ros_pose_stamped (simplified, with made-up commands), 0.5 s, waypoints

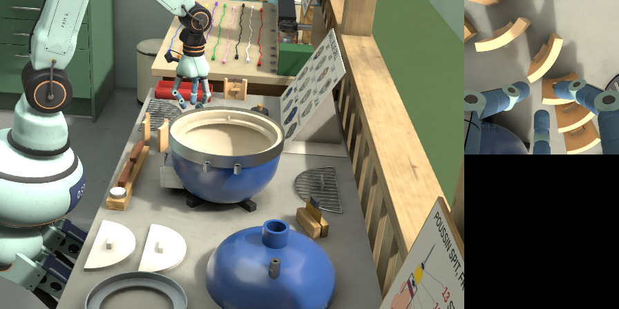R 329 148 139, 0 0 -100, 90 44 0, 30, tips 0 -23 146, 20 12 147, -19 11 146. Base. Camera 482 -1634 901, -1 89 -46, 100 5 6
pose: {position: {x: 0.3285, y: 0.1481, z: 0.1394}, orientation: {x: -0.528, y: -0.849, z: -0.001, w: 0.002}}
gripper: {position: 0.0301}
thumb: {thumb_x: 0.0000, thumb_y: -0.0231, thumb_z: 0.1463}
index: {index_x: 0.0204, index_y: 0.0116, index_z: 0.1466}
middle: {middle_x: -0.0194, middle_y: 0.0115, middle_z: 0.1460}
base: {forward: 0.0000, left: 0.0000, turn_left: 0.000}

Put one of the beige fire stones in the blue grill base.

pose: {position: {x: 0.3205, y: 0.1663, z: 0.0998}, orientation: {x: -0.564, y: -0.826, z: -0.001, w: 0.002}}
gripper: {position: 0.0304}
thumb: {thumb_x: 0.0000, thumb_y: -0.0234, thumb_z: 0.1459}
index: {index_x: 0.0203, index_y: 0.0115, index_z: 0.1463}
middle: {middle_x: -0.0201, middle_y: 0.0115, middle_z: 0.1458}
base: {forward: 0.0001, left: 0.0000, turn_left: 0.000}
